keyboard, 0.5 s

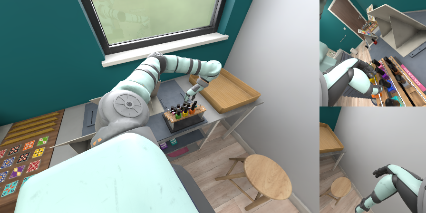R 506 115 -16, 0 100 0, 86 0 50, 81, tips 13 -10 103, 18 89 104, 3 90 105. L 155 481 445, 0 100 1, 86 -1 51, 30, tips 13 -18 105, 18 -61 106, 4 -61 106. Base. Head 60 48. Camera 673, -4 76 64, 100 6 0

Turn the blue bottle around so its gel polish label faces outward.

L> f23 w1 k1 e1 x1
